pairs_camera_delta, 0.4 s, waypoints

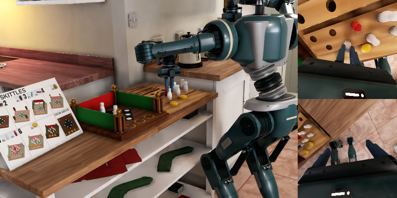R 472 -370 1945, 4 95 30, 89 -17 43, 110. L 109 -52 1805, 4 95 30, 94 -14 32, 16. Base. Camera 1295, -4 -95 -30

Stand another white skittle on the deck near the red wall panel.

L: position x=-6 y=-32 z=-12 rotation rx=+0.1 ry=+0.0 rz=+0.0 grip=-6
